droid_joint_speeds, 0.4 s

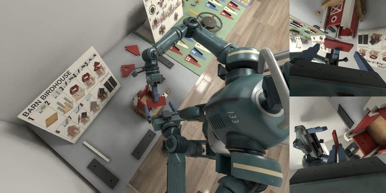R joints 80 43 -83 103 -43 62 21, 381 -13 193, -37 78 -50, 20 -46 -86, 7. L joints 85 58 -89 141 -120 35 -148, 362 26 206, 36 -78 -51, 91 42 0, 110. Torso joints 404. Base. Camera 443 249 819, -1 -38 -92, -97 -21 10

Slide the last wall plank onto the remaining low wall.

[0.20, 0.01, -0.11, 0.08, -0.14, 0.00, 0.38, 1.00, 0.87, -0.30, 0.31, -0.18, 1.42, 0.87, -0.16, 0.00, -0.005, 0.000, 0.000, 0.000]
